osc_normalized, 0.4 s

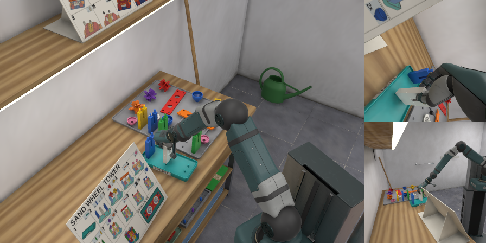R 58 -643 135, -34 -18 -92, 45 -89 1, 13, tips 16 32 125, 22 59 126, 4 60 125. Base. Camera 688 377 1332, -43 -62 -66, -83 55 3

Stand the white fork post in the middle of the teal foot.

[-0.001, 0.000, -0.015, 0.028, 0.007, 0.013, 1.00, 0.000, 0.000, 0.000, 0.000, 0.000, 0.000, 0.000, 0.000, 0.000, 0.000, 0.000, 0.000]
